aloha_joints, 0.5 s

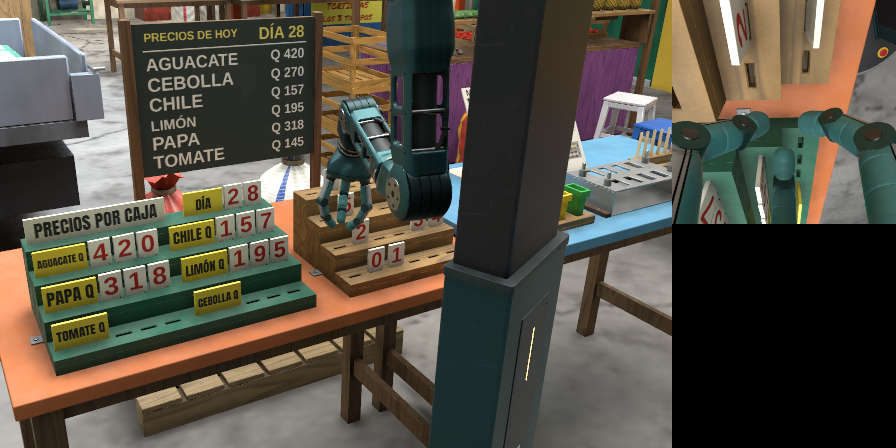R joints 34 -16 127 -7 -76 -157, 295 -134 149, 4 14 -99, -59 81 9, 27, tips 0 -22 152, 19 11 152, -19 11 152. Torso joints 827. Base. Camera -473 965 709, 53 -75 -39, -81 -59 2
[0.586, -0.275, 2.209, -0.120, -1.334, -2.747, 0.18, 0.000, -0.022, 0.152, 0.019, 0.011, 0.152, -0.019, 0.011, 0.152, 0.827, 0.000, 0.000, 0.000]

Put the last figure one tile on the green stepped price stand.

[0.861, -0.212, 2.149, -0.068, -1.423, -2.713, 0.19, 0.000, -0.022, 0.152, 0.019, 0.011, 0.152, -0.019, 0.011, 0.152, 0.827, 0.000, 0.000, 0.000]
